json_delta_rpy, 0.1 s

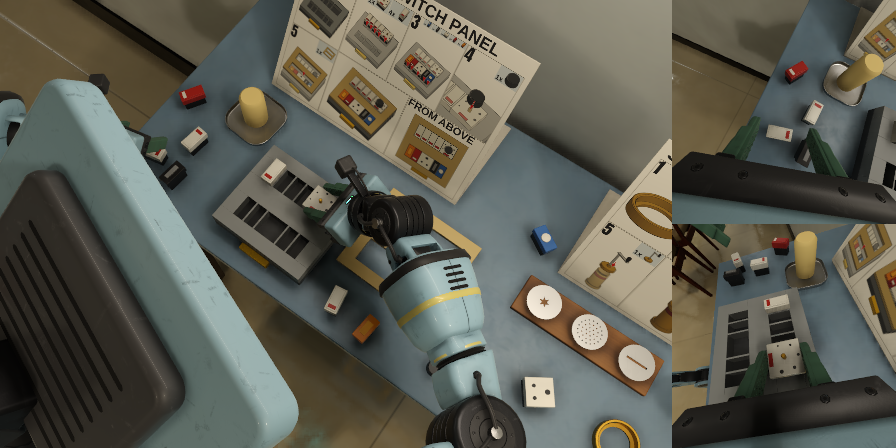R 557 10 74, 2 70 -71, 100 -3 0, 44. L 473 328 94, 54 10 -84, 19 -98 1, 65. Base. Camera 247 -248 1082, 27 20 -94, 58 -82 -1

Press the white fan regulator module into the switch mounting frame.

{"right": {"grip": 0.31}}
